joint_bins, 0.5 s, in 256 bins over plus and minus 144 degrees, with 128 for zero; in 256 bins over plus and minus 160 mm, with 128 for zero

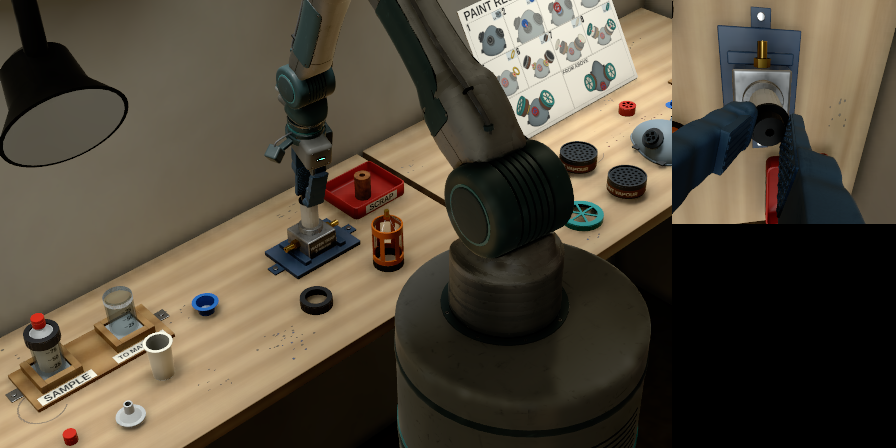R joints 9 46 107 -4 16 99, 595 -95 131, 18 -5 -98, 95 -25 18, 23. Torso joints 376. Base. Camera -734 884 1279, 63 -49 -60, -65 -76 -6

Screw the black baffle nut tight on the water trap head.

128 128 128 130 128 123 96 128 128 128 128
